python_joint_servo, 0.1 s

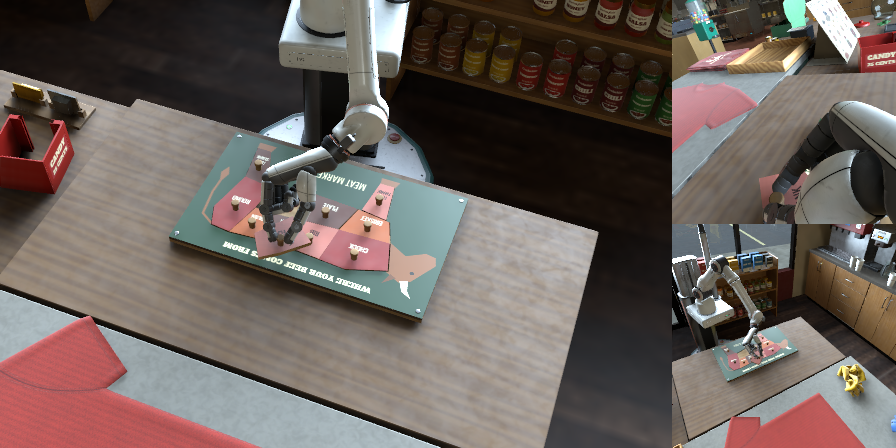R joints -17 35 109 109 -59 34, 739 2 98, 74 -5 -67, -7 -100 0, 3, tips 21 47 177, 23 80 178, 9 64 90, -14 60 80, -31 59 72. Torso joints 517. Base. Camera 1810 267 1487, -62 -9 -78, -15 99 1
arm.servo_j([-0.296, 0.617, 1.908, 1.895, -1.031, 0.596])
arm.gripper.move(0.003)
arm.move_thumb(0.021, 0.047, 0.177)
arm.move_index(0.023, 0.080, 0.178)
arm.move_middle(0.009, 0.064, 0.090)
arm.move_ring(-0.014, 0.060, 0.080)
arm.move_little(-0.031, 0.059, 0.072)
torso.move(0.517)
base.move(0.000, 0.000, 0.000)

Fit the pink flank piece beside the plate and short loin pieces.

arm.servo_j([-0.345, 0.629, 1.889, 2.115, -1.187, 0.646])
arm.gripper.move(0.001)
arm.move_thumb(0.023, 0.063, 0.172)
arm.move_index(0.025, 0.065, 0.173)
arm.move_middle(0.009, 0.063, 0.089)
arm.move_ring(-0.014, 0.061, 0.079)
arm.move_little(-0.030, 0.059, 0.072)
